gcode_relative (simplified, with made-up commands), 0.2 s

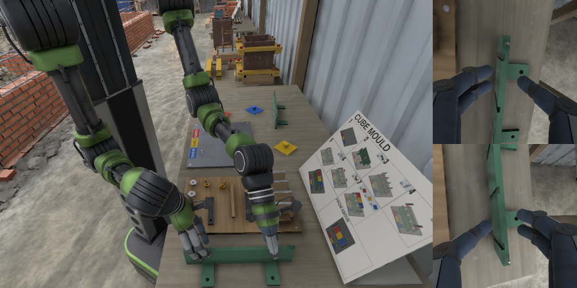R 480 -267 934, 50 -5 -86, 48 -82 32, 32, tips 0 -25 146, 12 24 147, -12 24 147. L 633 -179 934, 25 -1 -97, 50 -85 14, 32, tips 0 25 145, 12 -24 147, -12 -24 147. Base. Camera 693 -502 1500, -43 67 -60, 86 51 -6

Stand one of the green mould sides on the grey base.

T1 G91 G1 X0.5 Y0.0 Z-17.1 A0.0 B0.0 C0.0 S23.8
T1 M100 (thumb) 0.0 3.1 0.0
T1 M100 (index) 0.0 -3.5 0.1
T1 M100 (middle) 0.0 -3.5 0.1
T2 G91 G1 X0.1 Y0.7 Z-17.1 A0.0 B0.0 C0.0 S24.1
T2 M100 (thumb) 0.0 -3.1 0.0
T2 M100 (index) 0.0 3.6 0.0
T2 M100 (middle) 0.0 3.5 0.0
